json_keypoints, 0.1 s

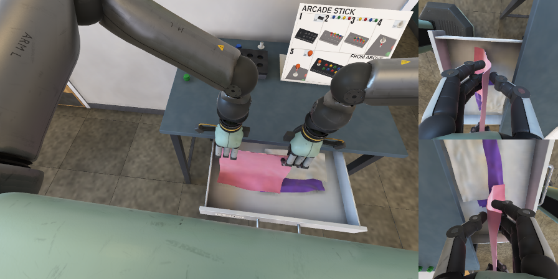R 424 -213 902, 2 1 -100, -100 0 -2, 0, tips 0 -10 145, 23 15 146, 0 7 146, -23 14 146. L 424 -6 900, 2 0 -100, 100 -1 2, 0, tips 0 10 145, 23 -14 146, 0 -7 145, -23 -14 146. Base. Head 8 60. Camera 121 7 1477, 49 7 -87, 14 -99 0
{"right": {"points": [421.4, -213.7, 1021.5, 434.0, -212.7, 901.8, 414.0, -212.6, 901.3], "thumb": [0.0, -10.1, 144.8], "index": [23.0, 14.6, 146.4], "middle": [0.0, 6.9, 145.5], "ring": [-23.0, 14.1, 146.3]}, "left": {"points": [421.6, -6.3, 1020.1, 433.6, -6.2, 900.3, 413.6, -6.1, 900.0], "thumb": [0.0, 10.4, 145.0], "index": [23.0, -14.2, 146.3], "middle": [0.0, -6.7, 145.2], "ring": [-23.0, -14.4, 146.2]}, "base": [0.0, 0.0, 0.000], "head": [0.139, 1.045]}

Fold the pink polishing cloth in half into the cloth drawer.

{"right": {"points": [428.9, -213.8, 1010.3, 447.6, -212.9, 891.3, 427.7, -212.8, 889.8], "thumb": [0.0, -8.3, 143.7], "index": [23.0, 14.7, 146.4], "middle": [0.0, 4.0, 144.3], "ring": [-23.0, 14.5, 146.4]}, "left": {"points": [427.9, -5.5, 1009.1, 446.1, -5.5, 890.1, 426.1, -5.4, 888.7], "thumb": [0.0, 8.3, 144.2], "index": [23.0, -14.6, 146.2], "middle": [0.0, -3.6, 143.6], "ring": [-23.0, -14.0, 146.1]}, "base": [0.0, -0.2, 0.000], "head": [0.137, 1.042]}
